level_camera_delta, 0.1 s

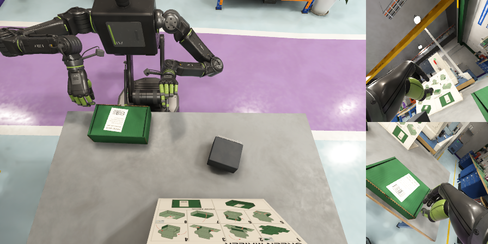R -371 711 475, 1 100 -1, 11 -1 -99, 10, tips 15 34 124, 21 60 125, 4 59 125, -12 60 122, -28 61 109. L -65 686 439, 1 35 -94, 0 94 35, 9, tips 15 -30 125, 16 -64 125, 7 -44 74, -10 -40 66, -21 -40 59. Base. Camera 1657, 1 89 46, 100 -2 0

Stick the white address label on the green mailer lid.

R544512491499510499491t501509497i500496499m500498499r500499500l500499500 L500500500500500500501t500500500i500500500m500500500r500500500l500500500 B500500500
